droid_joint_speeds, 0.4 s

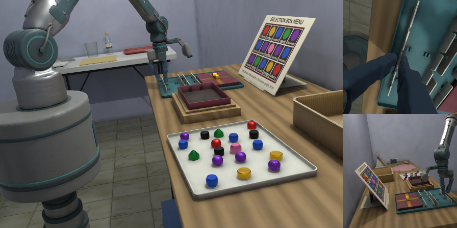R joints -23 44 97 0 39 133, 567 227 37, 0 0 -100, 94 -34 0, 8. Torso joints 157. Base. Camera -7 -1086 376, 39 86 -33, 89 -44 -11

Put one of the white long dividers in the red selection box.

[0.00, 0.06, 0.01, 0.00, -0.07, 0.00, 0.90, 0.000, 0.000, 0.000, 0.000]
